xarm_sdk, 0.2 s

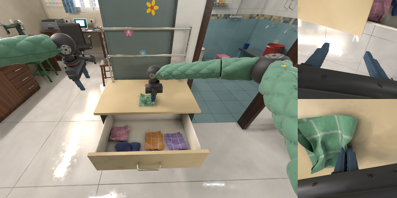R 800 -27 817, 0 1 -100, 9 -100 -1, 3. L 709 348 1017, 24 0 -97, -97 -3 -24, 81. Base. Head 0 39. Camera 149 3 1361, 77 0 -64, 0 -100 0
right.set_servo_cartesian([799.9, -27.2, 816.8, -179.3, 0.0, 5.3])
right.set_gripper_position(23)
left.set_servo_cartesian([709.4, 348.3, 1016.8, -166.2, -0.3, -88.6])
left.set_gripper_position(626)
base.move(0.0, 0.0, 0.0)
head.move(0.1, 39.0)

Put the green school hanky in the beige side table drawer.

right.set_servo_cartesian([800.2, -23.4, 832.9, -179.4, -0.4, 4.0])
right.set_gripper_position(0)
left.set_servo_cartesian([709.5, 348.4, 1016.8, -166.2, -0.2, -88.5])
base.move(-0.1, 0.1, 0.0)
